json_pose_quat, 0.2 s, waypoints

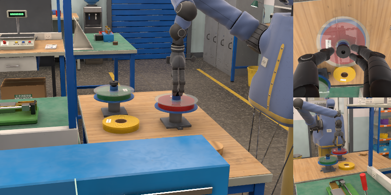R 590 -59 167, -1 0 -100, 17 99 0, 46, tips 0 -35 177, 15 34 178, -15 34 178. Camera 1161 1610 676, -24 -92 -30, -97 25 1
{"arm": {"position": [0.590, -0.059, 0.167], "rotation": [0.003, -0.084, -0.996, 0.001], "gripper": 0.046, "thumb": [0.000, -0.035, 0.177], "index": [0.015, 0.034, 0.178], "middle": [-0.015, 0.034, 0.178]}}

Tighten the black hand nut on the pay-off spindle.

{"arm": {"position": [0.593, -0.058, 0.167], "rotation": [0.004, 0.303, -0.953, 0.001]}}
